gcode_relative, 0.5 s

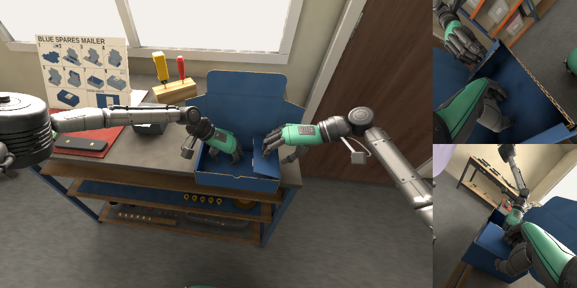R 505 -108 852, 0 35 -94, 3 94 35, 43, tips 15 18 124, 21 78 126, 4 75 125, -12 76 122, -27 78 109. L 533 47 779, 14 0 -99, -1 100 0, 42, tips 15 -18 125, 21 -75 126, 4 -75 125, -13 -76 122, -27 -78 109. Base. Head 8 41. Camera 129 12 1305, 67 10 -74, 14 -99 -2

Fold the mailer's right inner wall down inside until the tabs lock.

T1 G91 G1 X1.8 Y0.6 Z-5.7 A-1.7 B-0.1 C1.8 S41.2
T1 M100 (thumb) 0.0 1.5 0.0
T1 M100 (index) 0.1 -3.9 0.3
T1 M100 (ring) 0.0 -2.0 0.0
T1 M100 (little) 0.0 -1.0 0.0
T2 G91 G1 X0.0 Y0.0 Z0.0 A0.0 B0.0 C0.0 S43.4
